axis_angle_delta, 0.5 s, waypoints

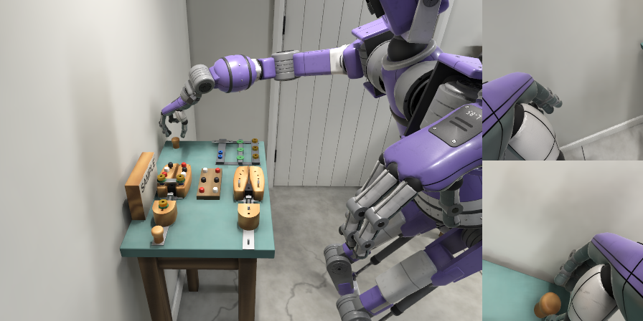R 676 -316 55, 0 0 -100, 97 -26 0, 38, tips 15 20 124, 24 73 125, 6 73 125, -10 41 66. L 269 441 332, 0 0 -100, -98 -18 0, 96, tips 15 12 123, 21 -106 124, 4 -106 125, -13 -107 122. Base. Camera 438 709 573, 1 -85 -52, -100 -1 0

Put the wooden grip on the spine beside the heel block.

right position: 0.2 0.1 -2.2; gripper: 3.7; thumb: 0.0 0.0 0.0; index: 0.0 0.1 0.0; middle: 0.0 0.0 0.0; ring: 0.0 0.0 0.0
left position: 0.0 0.0 0.0
base: 0.0 0.0 0.0
